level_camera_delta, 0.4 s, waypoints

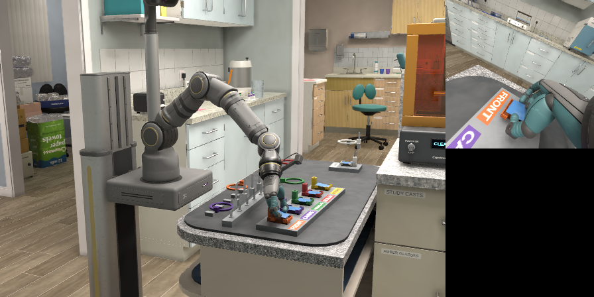R 156 438 1271, 35 92 -19, -46 -1 -89, 15, tips 14 19 91, 14 58 92, 5 37 61. Base. Camera 481, 0 19 98, 100 1 0

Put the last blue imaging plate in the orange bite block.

R501505498497497495499t500500499i500499500m500500500 B500500500
